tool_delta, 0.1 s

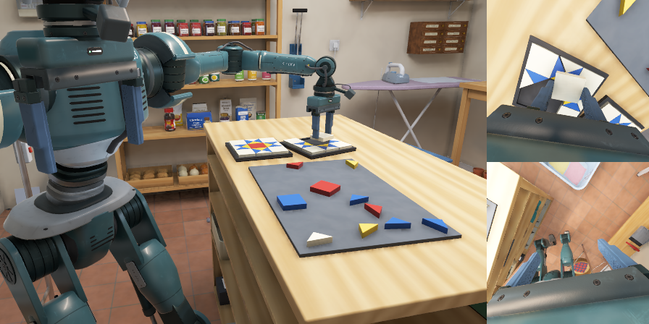R -174 123 416, 0 100 0, -54 0 -84, 110. L 249 313 1169, 0 100 0, -77 0 -64, 52. Base. Camera 376, -1 33 94, 100 2 0

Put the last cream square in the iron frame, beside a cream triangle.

R500500500 L460456505501499514493 B500500500
